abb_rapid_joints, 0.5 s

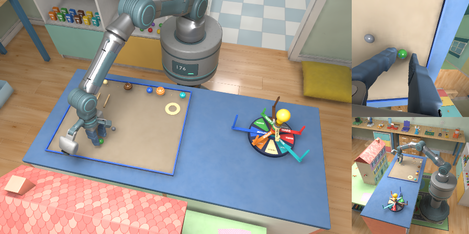R joints 22 60 62 2 51 77, 723 -267 49, 13 -2 -99, 98 -17 13, 33. Torso joints 120. Base. Camera 1154 190 1009, -54 -14 -83, -22 97 -1
MoveAbsJ [21.7,59.6,62.1,2.2,50.9,76.8], vmax, fine, tool0;
g_MoveTo 32.9;
Set_torso [120.3];
Set_base [0.0,0.0,0.0];

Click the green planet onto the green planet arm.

MoveAbsJ [21.7,60.5,63.5,2.3,48.6,76.6], vmax, fine, tool0;
